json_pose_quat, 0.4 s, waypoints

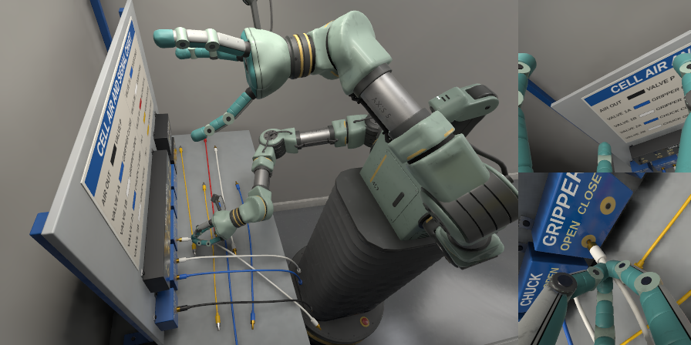R 694 -46 927, 85 -1 -53, -53 0 -85, 0, tips 0 -2 147, 6 4 149, -7 4 149. L 656 41 1535, 98 0 -18, 0 -100 0, 142, tips 0 82 147, 71 -41 147, -71 -41 147. Base. Camera 639 403 1732, -19 -65 -74, -98 20 8
{"right": {"position": [0.694, -0.046, 0.927], "rotation": [0.340, -0.617, 0.620, -0.346], "gripper": 0.000, "thumb": [0.000, -0.002, 0.147], "index": [0.006, 0.004, 0.149], "middle": [-0.007, 0.004, 0.149]}, "left": {"position": [0.656, 0.041, 1.535], "rotation": [0.001, -0.767, 0.001, -0.642], "gripper": 0.142, "thumb": [0.000, 0.082, 0.147], "index": [0.071, -0.041, 0.147], "middle": [-0.071, -0.041, 0.147]}, "base": [0.000, 0.000, 0.000]}

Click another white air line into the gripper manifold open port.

{"right": {"position": [0.690, -0.044, 0.926], "rotation": [0.341, -0.610, 0.622, -0.353], "gripper": 0.067, "thumb": [0.000, 0.035, 0.114], "index": [-0.039, -0.022, 0.093], "middle": [0.038, -0.022, 0.095]}, "left": {"position": [0.655, 0.041, 1.535], "rotation": [0.002, -0.766, 0.001, -0.642]}}
